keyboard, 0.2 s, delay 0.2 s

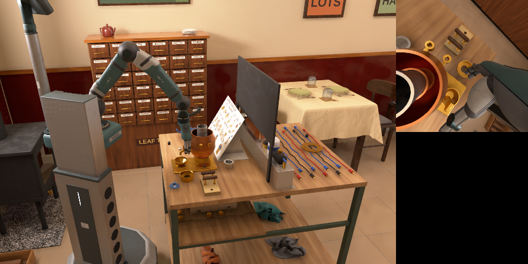R -68 788 1537, -6 80 60, 9 60 -79, 96, tips 15 -24 116, 21 117 117, 4 116 120. Base. Camera 974, 0 43 90, 100 1 0

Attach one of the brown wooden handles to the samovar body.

> d17 f5 s28 thumb 0 5 3 index 0 -9 1 middle 0 -8 1
